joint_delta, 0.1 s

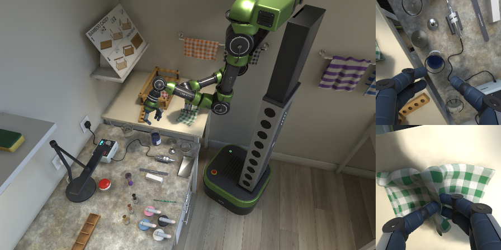R joints -57 26 54 -29 -105 -52, 387 164 47, -2 3 -100, -29 96 3, 0, tips 0 -7 142, 12 9 144, -12 9 145. L joints 30 1 112 -31 -87 -133, 416 476 188, 0 0 -100, 13 99 0, 36, tips 0 27 145, 12 -26 147, -12 -26 147. Torso joints 745. Base. Camera -340 1166 1219, 41 -55 -73, -80 -60 0

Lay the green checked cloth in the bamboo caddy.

R498492539491471484500t500507497i500494498m500493497 L500500500500500500501t500499500i500500500m500500500 B500500500
